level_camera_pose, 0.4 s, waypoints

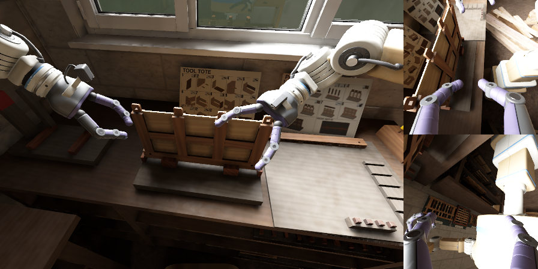R 89 301 266, -72 56 -41, 60 20 -78, 124, tips 0 -70 146, 0 70 147. L -187 285 298, 64 77 4, 1 4 -100, 26, tips 0 21 146, 0 -21 147. Base. Head 0 46. Camera 668, 0 72 69, 100 0 0
R522575316428556459560520422124t500500500i500500500 L453571324564577504501504400026t500500500i500500500 B500500500 E500500

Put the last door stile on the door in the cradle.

R522575317428556459560520422124 L453571325564577503501504400026 B465408610
